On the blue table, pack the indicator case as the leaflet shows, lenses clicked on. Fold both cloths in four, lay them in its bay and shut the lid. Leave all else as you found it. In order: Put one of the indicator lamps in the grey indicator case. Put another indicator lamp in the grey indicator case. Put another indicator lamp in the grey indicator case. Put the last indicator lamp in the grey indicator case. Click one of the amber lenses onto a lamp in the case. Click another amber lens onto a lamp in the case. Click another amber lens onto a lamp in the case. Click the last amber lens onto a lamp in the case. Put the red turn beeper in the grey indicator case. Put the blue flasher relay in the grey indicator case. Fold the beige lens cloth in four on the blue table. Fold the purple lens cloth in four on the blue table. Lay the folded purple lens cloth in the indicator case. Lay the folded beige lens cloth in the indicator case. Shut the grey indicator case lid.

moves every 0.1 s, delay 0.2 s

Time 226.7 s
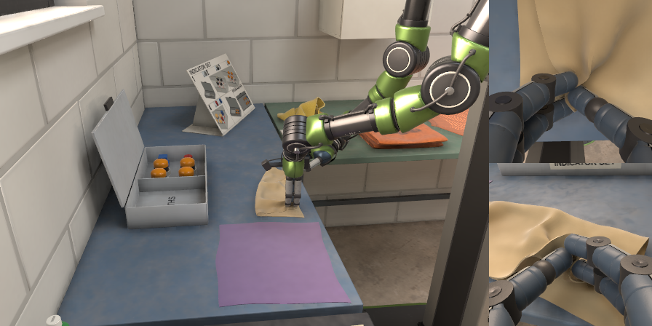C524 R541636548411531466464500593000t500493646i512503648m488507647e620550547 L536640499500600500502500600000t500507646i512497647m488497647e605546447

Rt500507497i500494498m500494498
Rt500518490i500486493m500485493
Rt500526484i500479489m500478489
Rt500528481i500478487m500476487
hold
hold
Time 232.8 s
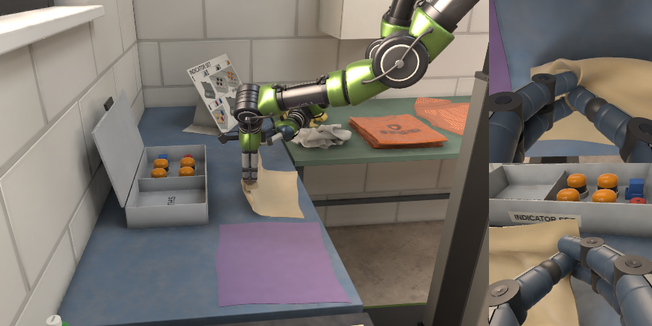C524 R512619560411531466464500593000t500498645i512499646m488506647e609549555 L507621502500600500502500600000t500507646i512497647m488497647e582534454

hold
hold
hold
L501499499
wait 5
R502502499 L503501499
R503505499 L505504499499500500500
R504509499 L508507498
R504512499 L511509498
R506513499 L513509498500499500500
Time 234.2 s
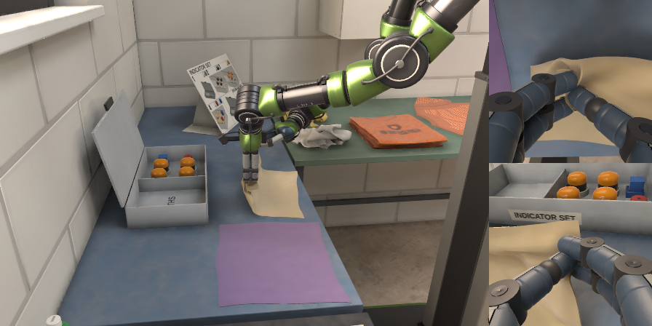C524 R512621560411530466464500593000t500498645i512499646m488506647e608548556 L508622501500600500502500600000t500507646i512497647m488497647e582534454

R509512499 L514509498
R511511499501501501500 L515508498
R513510498500502501500 L516508498
R514509498500503501500 L516508498
R515508498500503502500 L516508498
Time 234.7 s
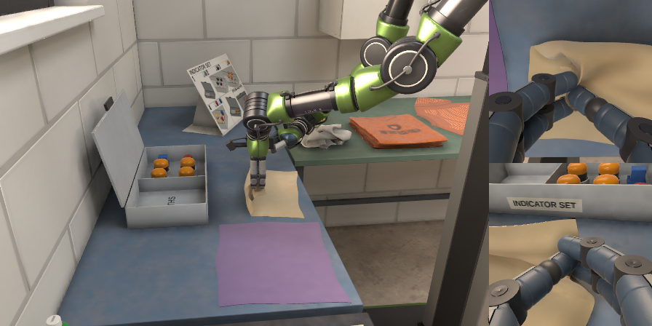C524 R516627560410530467465500594000t500498645i512499646m488506647e606548558 L513627501500600499501501600000t500507646i512497647m488497647e587538453

R515507498 L516508498
R516507498500502502500 L515508498
R516507498499502502500 L515508498
R516507498499503502500 L515508498
R516507498499503502500 L516508498
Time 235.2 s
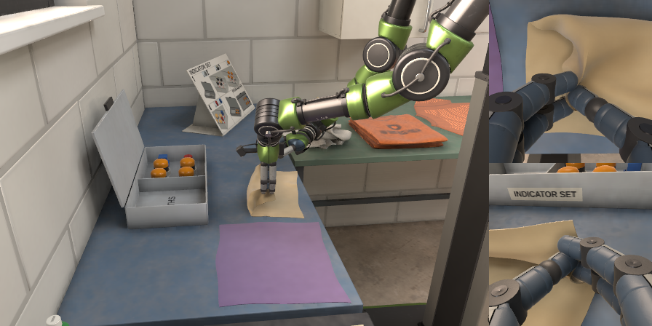C524 R522631560409527470469500595000t500498645i512499646m488506647e608548557 L520631500500600499501501600000t500507646i512497647m488497647e593541451

R516507497 L516508498
R516506498500502501500 L516507498
R516506499 L516508498
R516506499 L516508498
R516506499 L516508498
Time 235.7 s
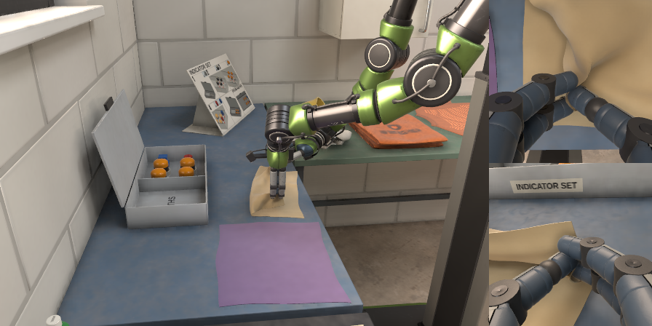C524 R528634559407525473472500596000t500498645i512499646m488506647e610548557 L526634500500600499501501600000t500507646i512497647m488497647e597543450

R516507498 L516507498
R516506499 L515507498
R514506499 L514507497
R512505499 L512505498
R510503499 L510504498
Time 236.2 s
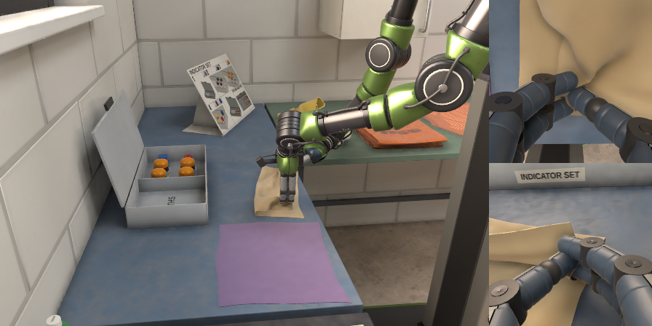C524 R535637559407525473472500596000t500498645i512499646m488506647e611548558 L532638499500600499501501600000t500507646i512497647m488497647e602545448

R507502499 L507503499
R505501499 L504502499
hold
hold
hold
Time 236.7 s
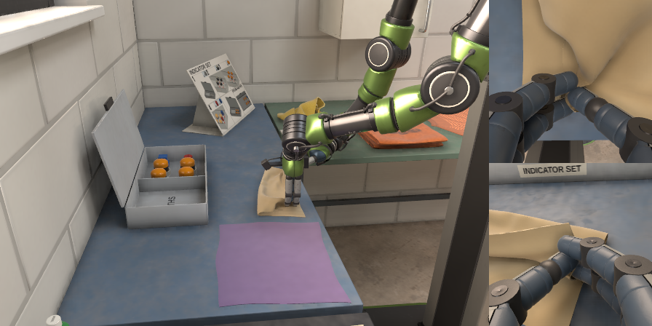C524 R538638559407525473472500596000t500498645i512499646m488506647e611548559 L535639499500600500501500600000t500507646i512497647m488497647e605546447

hold
R501499499
hold
L501499499
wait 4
Rt500516489i500490493m500485492
Rt500496497i500508498m500502497
Rt500481500i500515499m500515499
Rt500478501i500521501m500518500
Rt500479502i500519502m500517501
Rt500491501m500508501
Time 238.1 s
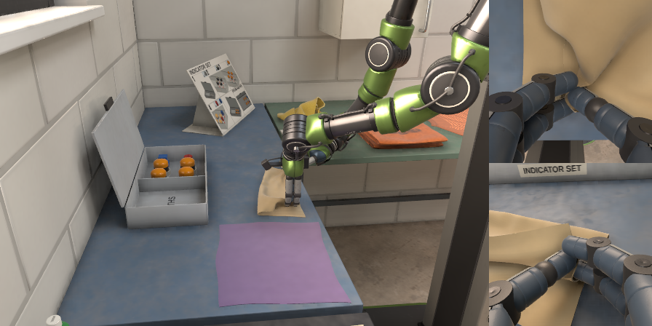C524 R538638559407525473472500596000t500493643i512504644m488509646e611548559 L535639499500600500501500600000t500507645i512497647m488497647e605546447

Rt500498500m500502500
hold
hold
Rt500501500
R503499500
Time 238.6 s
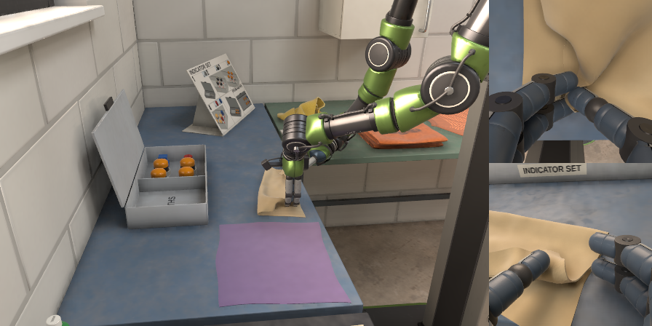C524 R538638559407525473472500596031t500475645i512523646m488524647e611548559 L535639499500600499501501600000t500507645i512497647m488497647e605546447

R506498500500501500500
R510498501500502499500
R514497502501503497500
R515497503501503496500
R515495503501503495500
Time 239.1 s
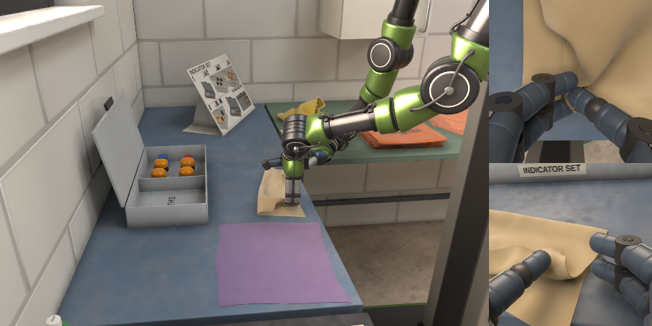C524 R540638559407526474473500596030t500476645i512523646m488524647e615549555 L535639499500600499501501600000t500507645i512497647m488497647e605546447

R514494503501502494500
R513492504502502492500
R513492505502502492500
R513491505502502492500
R512492504502502493500
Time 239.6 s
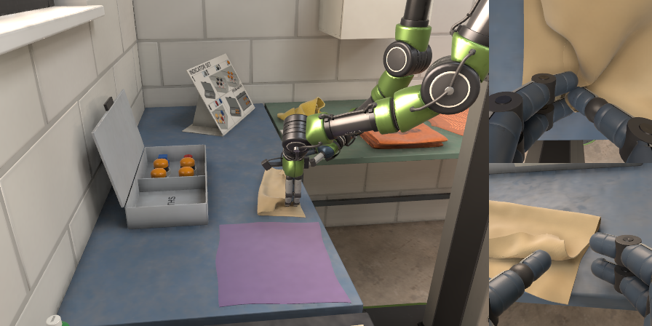C524 R546636561409534478476500597030t500476645i512523646m488524647e622550545 L536639499500600499501501600000t500507646i512497647m488497647e605546447

R510492504502502493500
R508494503502501494500
R506495502
hold
hold
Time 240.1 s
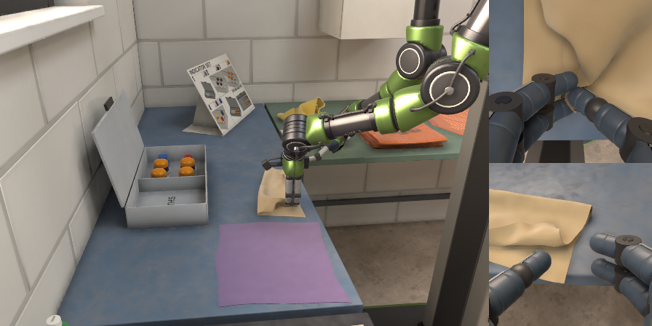C524 R551633563413546481479500598030t500476645i512523646m488524647e627549535 L535639499500600500501500600000t500507646i512497647m488497647e605546447

hold
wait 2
R499498498502499498500t500496500i500504500m500504500 L501499499t500473484
R497496496505498497500t500493500i500507500m500507500 L501499497t500483490i500512492m500512492
R494492493508496494500 L502499496t500505498i500491498m500491498
R491490491510495493500 L502500495t500521500i500477500m500478500
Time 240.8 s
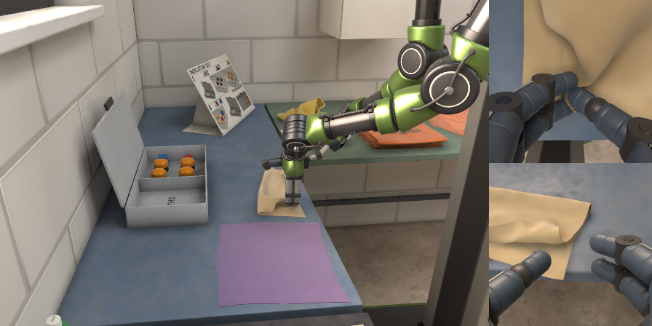C524 R551633563414548482478499598034t500474645i512525646m488525647e628549534 L535639499500600500501500600000t500507646i512497647m488497647e605546447

R490488490512494492500t500498500 L502499495t500524501i500475500m500475500
R490488489512494493500 L501499496t500522501i500478500m500478500
R490488489512494493500 L501497496t500510500i500489500m500489500
R489488489512494492500 L501495497
R489488490513494492500 L501487497500502501500
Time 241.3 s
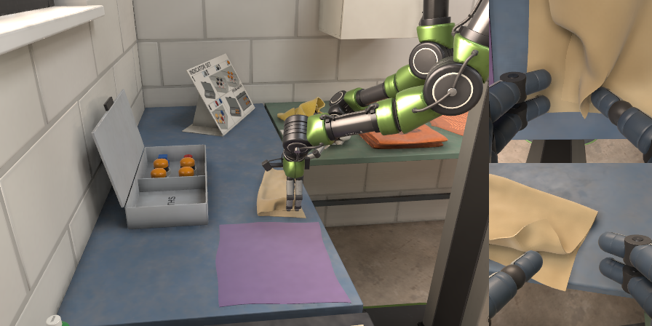C524 R547629560421559483471487595044t500469645i512530646m488530647e634548531 L536639497500600500501500600037t500528645i512474647m488474647e606546446

R489487489513494492500 L501479497500504503500
R489487489512494493500 L500472495500507505500
R490487489512494493500 L501470491499509507500
R490489488512494492500 L499476488498513506500
R490491487512493492500 L498485485498516505500
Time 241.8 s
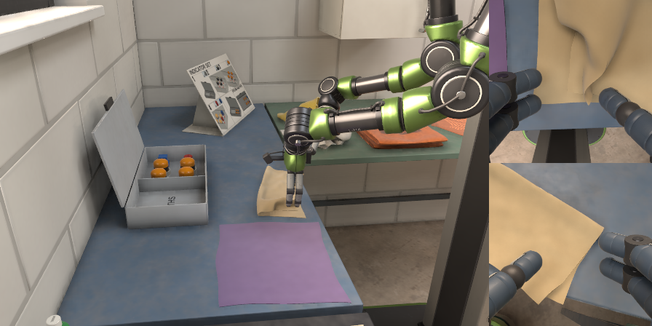C524 R542625555430571489460474588045t500468645i512530646m488530647e640547532 L536633496497600500506501600045t500532645i512469647m488469647e610547444

R489493484511492493500 L496492483497518504500
R489495482509490493500 L497495483497518504500
R490498479508488493500 L497495483497518504500
R491500477507487494500 L497496483497518504500
R491501476506487494500 L497496482496518504500
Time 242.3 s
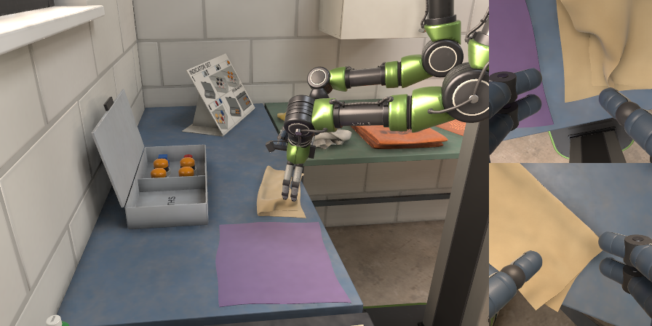C524 R537621548441581495445465576045t500468645i512530646m488530647e639548540 L534626489487599498531506595045t500532645i512469647m488469647e613548442

R492502475506487494500 L497496482496518504500
R491502474506486494500 L497495482496518504500
R491502474506486493500 L497496482497518504500
R491502474506486493500 L497496482497518504500
R490501474506487494500 L497497482497518503500
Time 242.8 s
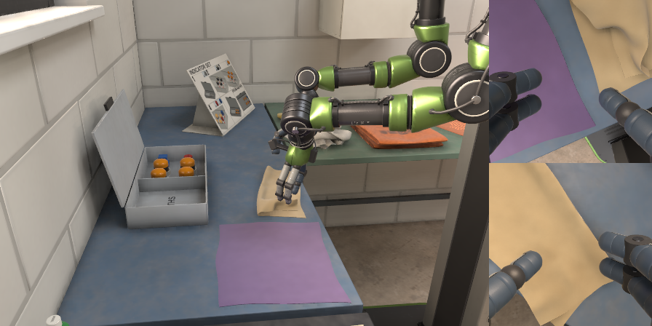C524 R533622537450586492428463559045t500468645i512530646m488530647e631549544 L532624481481598498556513582045t500532645i512469647m488469647e613548441

R491502474506487494500 L496498481496518502500
R491502474506487494500 L495500481496519500500
R491502474506487493500 L494502480496519499500
R491502474506486493500 L493502480496518498500
R491502474506486493500 L493502480496518498500
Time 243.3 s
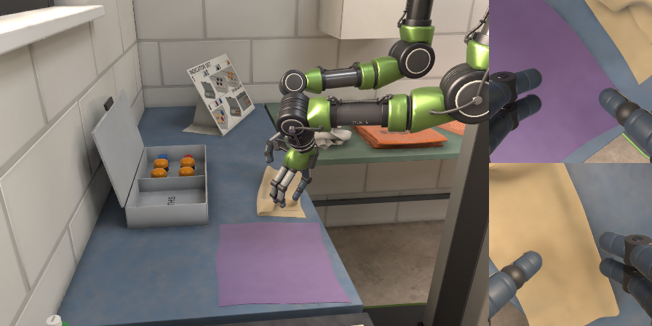C524 R529624526460592492414467539045t500468645i512530646m488530647e619550545 L530623473477597499576519562045t500532645i512469647m488469647e610548440

R491502474506486494500 L494503480496518498500
R490502474506487494500 L494503480496519498500
R491502473506487494500 L495503480495518498500
R491502474506487493500 L494502480495518498500
R491502474506487493500 L494503481496518498500
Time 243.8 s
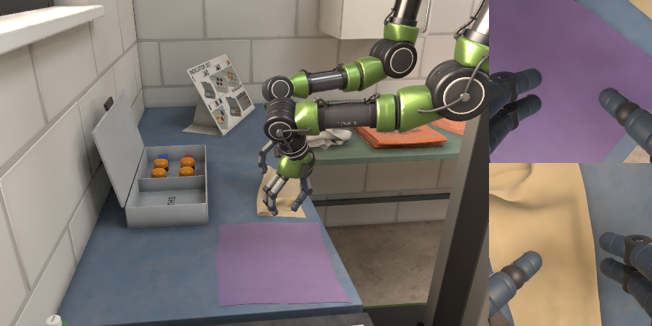C524 R524625514471596494405473518045t500468645i512530646m488530647e604548540 L526625464480598500591519537045t500532645i512469647m488469647e603546440

R491501477505488494500 L494502483496517498500
R493501479505490495500 L496502485497514498500
R495501485504492497500 L497501488497511499500
R498500489502494498500 L498500492498508499500
R500500494501497499500 L500500496
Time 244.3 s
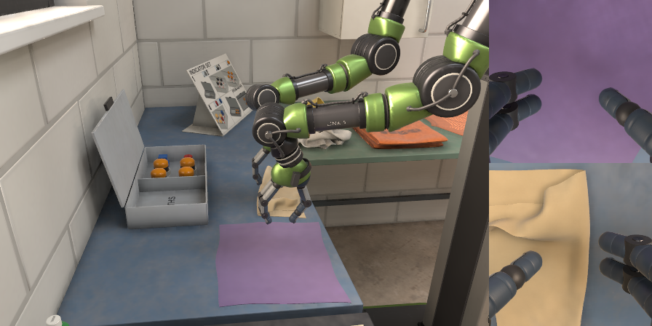C524 R520626504481598498402481498045t500468645i512530646m488530647e591544533 L524626456482598500598518512045t500532645i512469647m488469647e598544440

R500499498
hold
hold
hold
B500501500
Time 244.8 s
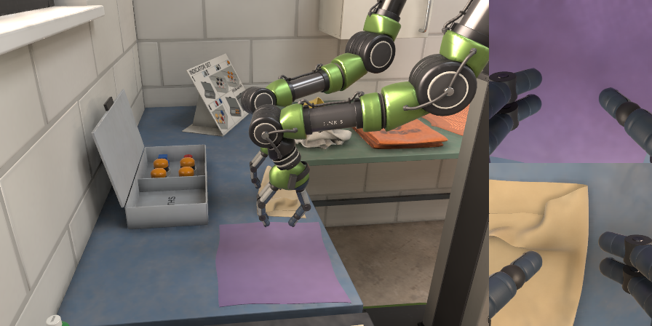C524 R520627502483598499402483494045t500468645i512530646m488530647e589543532 L523627455483599499598517506045t500532645i512469647m488469647e597544440

B501508500
B502522500
B504536500
B505546500
B506552500
B506552500
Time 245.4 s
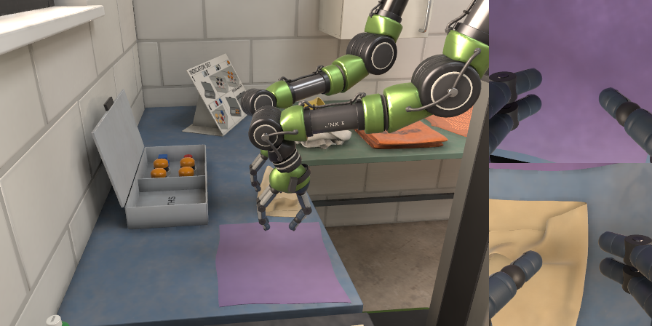C524 R519627495483598498402483494045t500468645i512530646m488530647e589543523 L523626448483599498598517506045t500532645i512469647m488469647e597544432

B505546500
B504535500
B502521500
hold
hold
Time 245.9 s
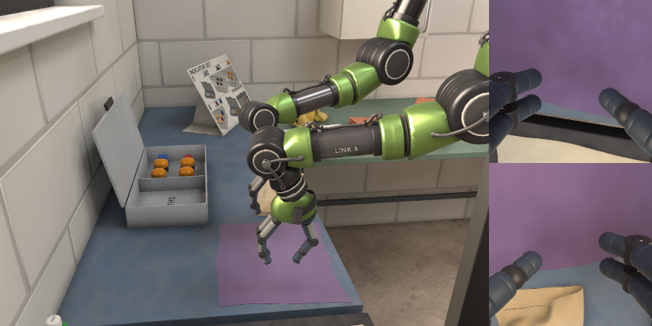C524 R518626466483598499402483494045t500468645i512530646m488530647e588543498 L522627419483599500598517507045t500532645i512469647m488469647e596544406

hold
hold
hold
hold
hold
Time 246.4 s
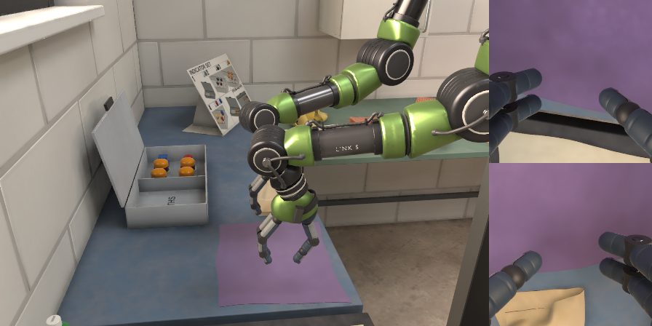C524 R519627467483598498402483494045t500468645i512530646m488530647e588543496 L522626420483599499598517506045t500532645i512469647m488469647e596544405

hold
hold
R501502504500500499500 L501502501500500499500
R501505505500500497500 L500505500500500497500
R500510507500500495500 L499510498500500495500
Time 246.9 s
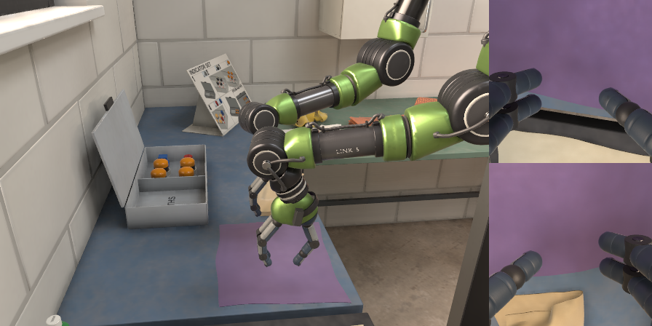C524 R518626466483598499402483494045t500468645i512530646m488530647e588543496 L522627418483599499598517506045t500532645i512469647m488469647e596544404

R500513508500499493500 L499513498500499494500
R499515509501499492500 L499515497500499493500
R500516510501499492500 L500515498500499493500
R501516509501500494500 L500515498501500493500
R501517507500500495500 L501516499501500495500
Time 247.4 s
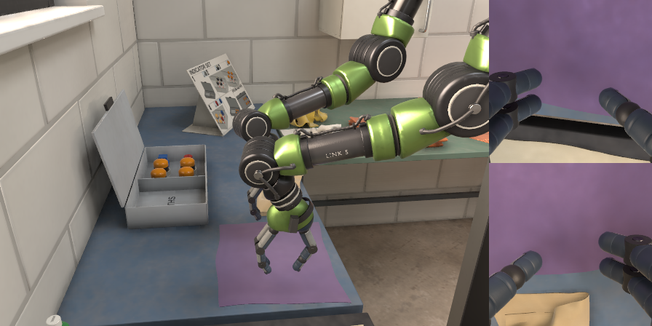C524 R518631469491600499401491493045t500468645i512530646m488530647e582540495 L522631418490600499599510507045t500532645i512469647m488469647e589540405

R501516504 L501515499
R501513502 L502513500
R502510501 L501510500
R502506500 L502506500
L502503500
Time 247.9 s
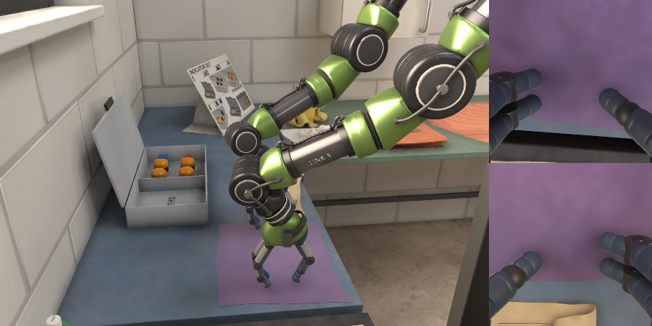C524 R518639472498600499400498493045t500468645i512530646m488530647e570534493 L521639417497600500600503507045t500532645i512469647m488469647e577534406

hold
R502499501
hold
hold
hold
hold
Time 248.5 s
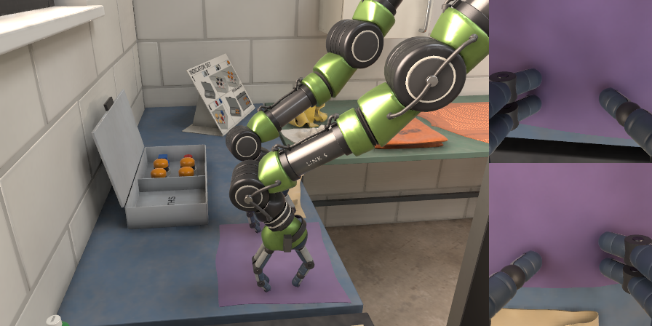C524 R518641472498600499400497493045t500468645i512530646m488530647e568532492 L521641417497600500600503507045t500532645i512469647m488469647e573531407

hold
R502498500 L502498500
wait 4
R501499501 L502500500
R501500501
R501501501 L501501500
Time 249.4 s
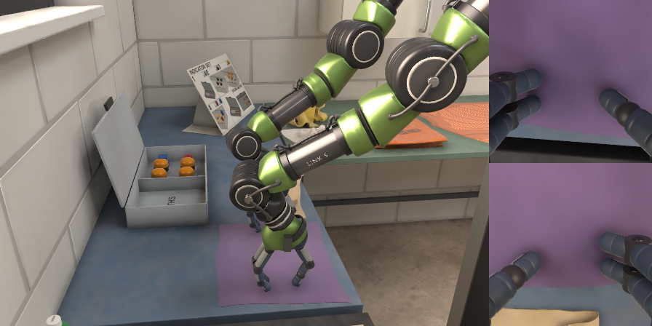C524 R518641472498600499400498493045t500468645i512530646m488530647e568532492 L522641417497600500600503507045t500532645i512469647m488469647e574531407

R502501500 L501501500
R501501500 L501501500
hold
hold
Rt500500501
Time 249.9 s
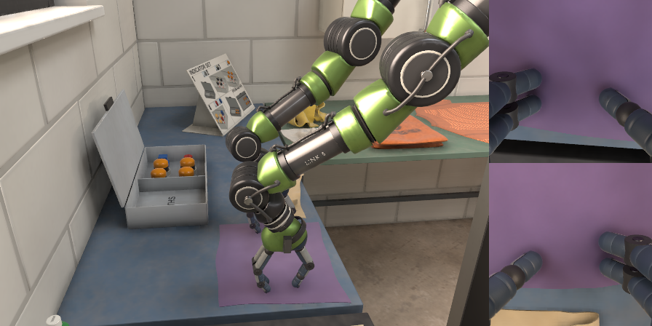C524 R518641472498600499400498493045t500468645i512530646m488530647e565530491 L522642418497600500600503507045t500531645i512469647m488469647e570529407

hold
R502500500 L502501500t500500501
hold
hold
hold
hold
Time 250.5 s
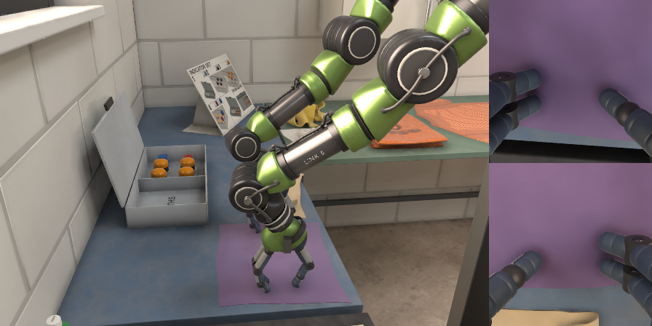C524 R518641472498600499400498493044t500469646i512530646m488530647e565530491 L522642418498600500600502507045t500531645i512469647m488469647e570528407

R501501500500499499500 L502500499500500499500
R502501500 Lt500501501
R502500500501500499500
R502500501t500499500
Lt500501500
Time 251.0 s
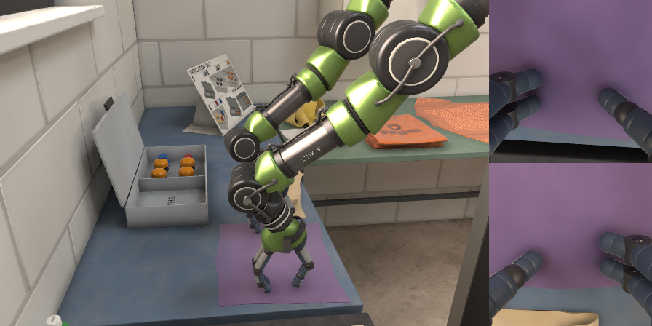C524 R518641472499600499400499492044t500469646i512530646m488530647e562527490 L522642417499600500600501507044t500531646i512469647m488469647e566525408

L503500500
hold
hold
Rt500504500i500496500m500496500 Lt500496500i500505500m500504500
Rt500505500m500495500 Lt500495500m500505500
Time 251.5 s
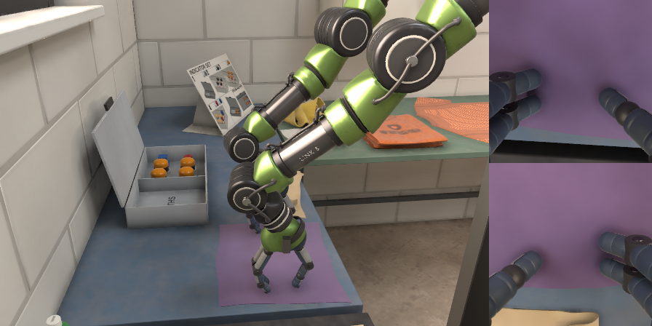C524 R518641472500600500400500493045t500469645i512530646m488530646e560525489 L521642417499600500600501507045t500531646i512469647m488469647e565524408

Ri500496500 Li500505500m500505500
Rt500505500i500496500m500495500 Lt500494500i500505500m500505500
Rt500505500i500496500m500495500 Lt500494500i500505500m500505500
Rt500505500i500496500 Lt500494500i500505500m500505500
Rt500505500i500496500m500495500 Lt500494500i500505500m500505500
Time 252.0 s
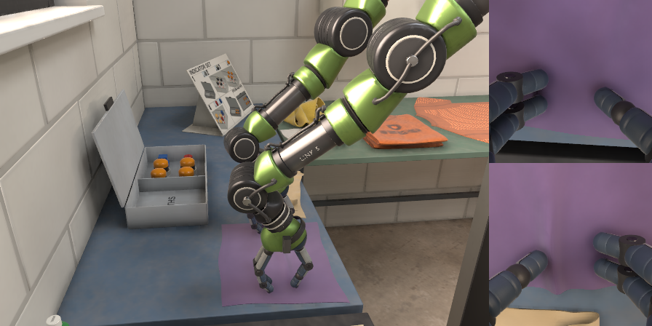C524 R518641472500600500400500493033t500475645i512525646m488524646e560525489 L522642417499600500600501507033t500526646i512476647m488476647e565524408

Rt500504500i500496500m500496500 Lt500494500i500505500m500505500
Rt500504500i500496500m500496500 Lt500494500i500505500m500505500
Rt500504500i500496500m500496500 Lt500494500i500505500m500505500
Rt500504500i500496500m500496500 Lt500494500i500505500m500505500
Rt500504500i500496500m500496500 L502499500t500494500i500505500m500505500
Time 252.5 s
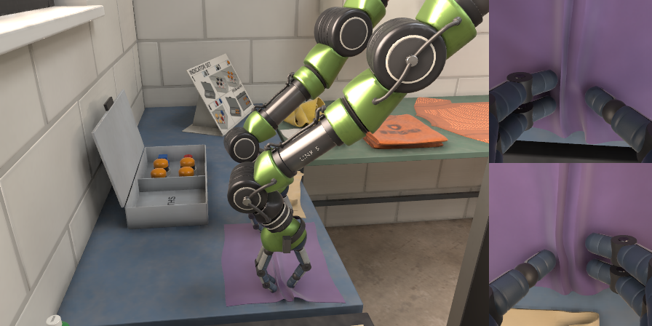C524 R518642472500600500400500493021t500481645i512519646m488519646e560525489 L522642417499600500600501507019t500519646i512483647m488483647e565524408

Rt500504500i500496500m500496500 Lt500494500i500505500m500505500
Ri500496500m500496500 Lt500494500i500505500m500505500
Rt500503501i500496501m500496501 L502500499t500494500i500505500m500505500
Rt500503501i500496501m500496501 Lt500494500i500505500m500505500
Rt500504500i500496500m500496500 Lt500494500i500505500m500505500
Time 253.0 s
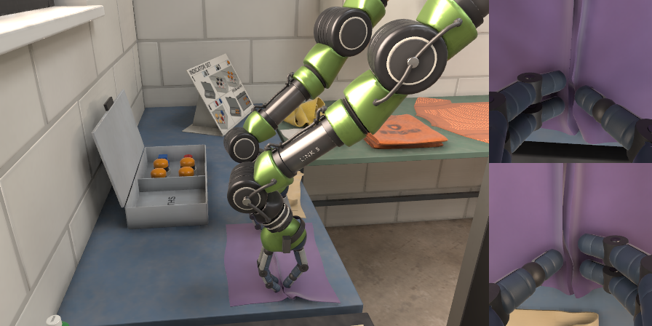C524 R518642472500600500400500493011t500486645i512514646m488514646e560525489 L522642418499600500600501507005t500512646i512489647m488489647e566525408

Rt500505500i500494500m500494500 L502499500t500494500i500505500m500505500
Rt500505500i500494500m500494500 Lt500494500i500506500m500505500
Rt500504500i500495500m500495500 Lt500498499i500507499m500506499
Ri500494500m500494500 Li500508499m500507499
Rt500500499i500493499m500493499 Lt500486493i500510495m500510495
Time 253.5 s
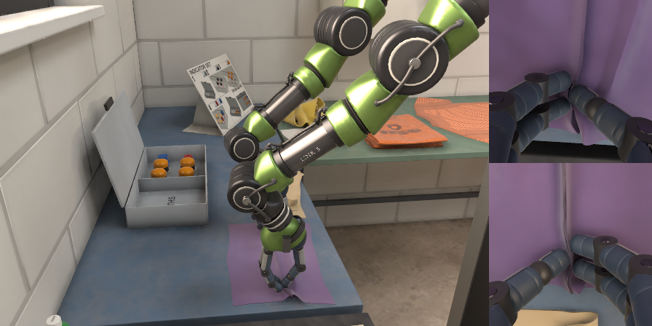C524 R518641472499600500400499493000t500491646i512508647m488508647e559524489 L522641417499600500600501507000t500508647i512492648m488494648e566525408

Ri500493499m500498499 Lt500476487i500517491m500516491
R504500501t500512495i500491496m500491496 L504499499t500469481i500522487m500521487
Rt500522490i500486492m500484492 L503499499i500522488m500521488
Rt500529484i500480488m500478488 Lt500472483
R504499501
